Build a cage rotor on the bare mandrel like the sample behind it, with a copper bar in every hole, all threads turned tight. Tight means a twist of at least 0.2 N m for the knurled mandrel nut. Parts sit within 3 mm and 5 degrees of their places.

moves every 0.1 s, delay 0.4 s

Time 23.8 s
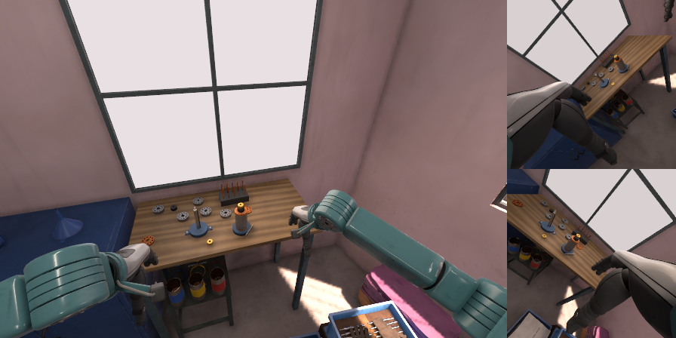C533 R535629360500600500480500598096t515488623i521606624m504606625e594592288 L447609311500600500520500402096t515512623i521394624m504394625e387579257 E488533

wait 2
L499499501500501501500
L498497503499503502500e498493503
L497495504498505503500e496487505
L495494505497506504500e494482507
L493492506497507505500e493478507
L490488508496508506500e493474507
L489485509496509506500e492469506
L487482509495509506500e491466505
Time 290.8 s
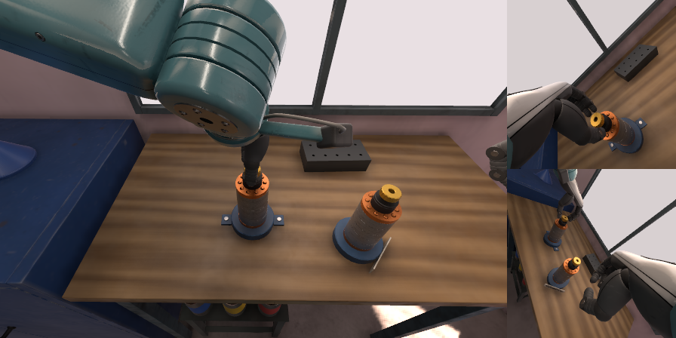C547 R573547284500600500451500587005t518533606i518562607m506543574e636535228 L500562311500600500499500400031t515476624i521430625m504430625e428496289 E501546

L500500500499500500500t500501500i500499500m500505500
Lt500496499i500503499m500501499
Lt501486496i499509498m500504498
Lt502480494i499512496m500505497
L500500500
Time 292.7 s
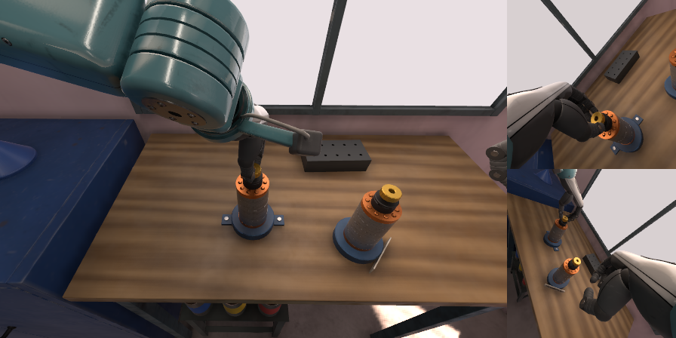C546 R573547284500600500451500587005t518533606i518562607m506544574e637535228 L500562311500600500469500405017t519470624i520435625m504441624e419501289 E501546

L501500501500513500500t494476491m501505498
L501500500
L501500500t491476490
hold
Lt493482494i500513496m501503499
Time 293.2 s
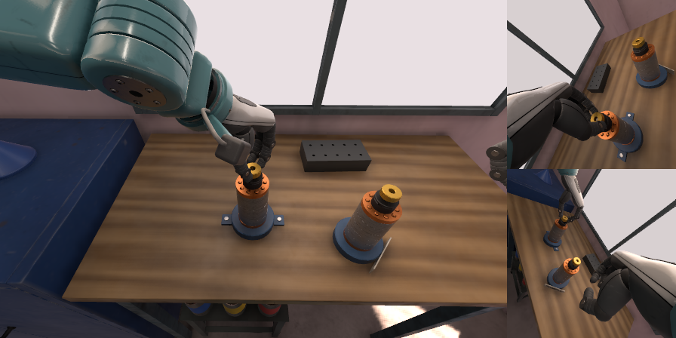C547 R573547284500600500451500587005t518533606i518562607m506544574e637535228 L500562311500600500436500423016t522469624i521435625m504441624e411506289 E501546

Lt497494499i500505499m500501500
L501501500t500501500i500499500m500499500
Lt500501500i500499500m500498500
Lt500501500i500498500m500498500
Lt499502500i500497500m500497500
Lt498505500i500494500m500493500
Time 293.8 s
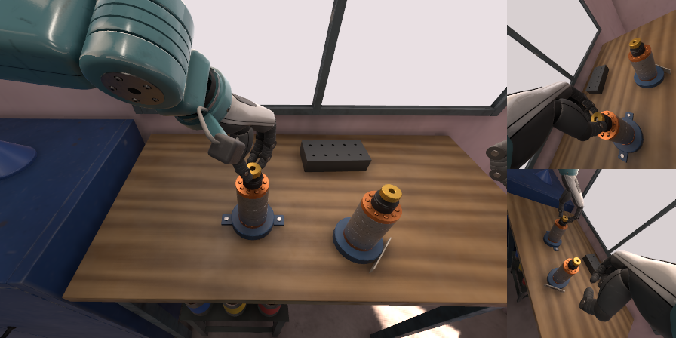C547 R573547284500600500451500587005t518533606i518562607m506544574e637535228 L500562312500600500435500424018t523471624i521434626m504440625e411506289 E501546

Lt495509500i500493500m500487500
Lt494507500i500496500m500490500
Lt495504500
Lt497501500m501499501
Lt498500500
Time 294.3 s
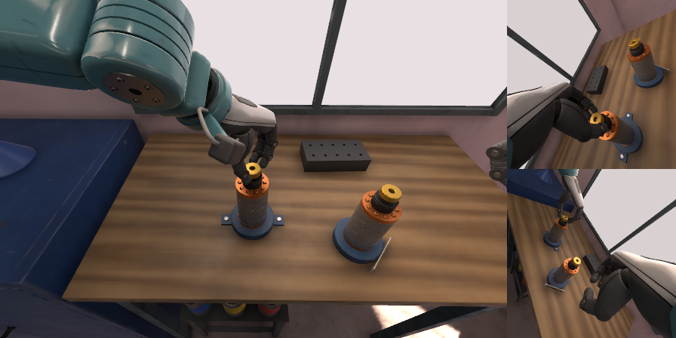C547 R573547284500600500451500587005t518533606i518562607m506544574e636535228 L500562311500600500435500424031t521476624i521428626m503432625e411507289 E501546

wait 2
L500497500
L499494501
L495487504e495493494
L490481507
L478477512
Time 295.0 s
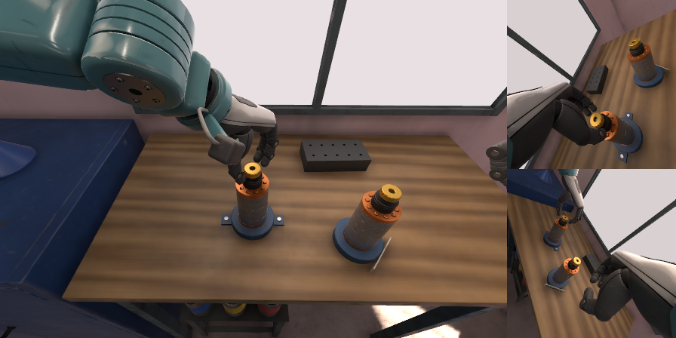C547 R573547284500600500451500587005t518533606i518562607m506544574e636535228 L500562311500600500435500424039t516480624i521427626m504426626e411506289 E501546

L467477515
L455480507500498500500
L449485495500497500500
L447491482500496500500e456509464
L447495474500496500500e457513459
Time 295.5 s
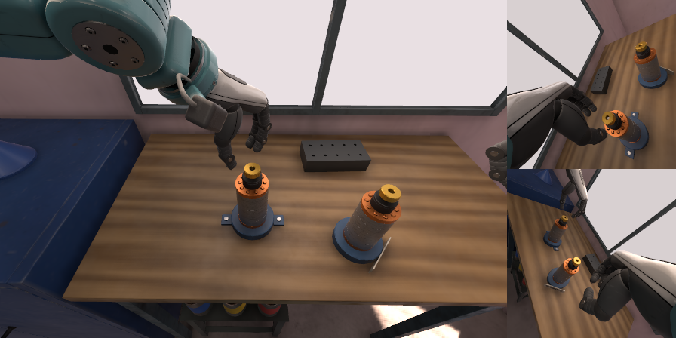C546 R573547284500600500451500587005t518533606i518562607m506543574e636535228 L493553315500600500435500424039t516480624i521427626m504426626e403505284 E501546

L447497470499496500500e459518455
L448498468499496500500
L449498468499495501500
L449499468499495501500
L452499470499496501500
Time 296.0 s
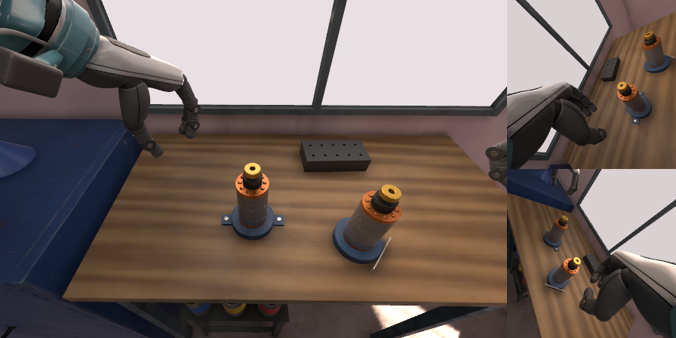C546 R573547284499600500451500587005t518533606i518562607m506544574e636535228 L466547309501600501440501420038t516480624i521427626m504426626e380512264 E501546

L456499472499497501500
L465499477499497501500
L474499484
L485500491500499501500
L492500496500499500500
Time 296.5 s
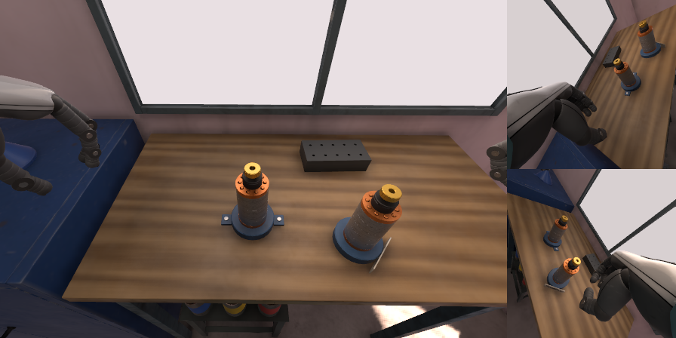C546 R573547284500600500451500587005t518533606i518562607m506543574e637535228 L440546292501600500446501416038t516480624i521427626m504426626e366529238 E501546

L497500498
hold
hold
hold
hold
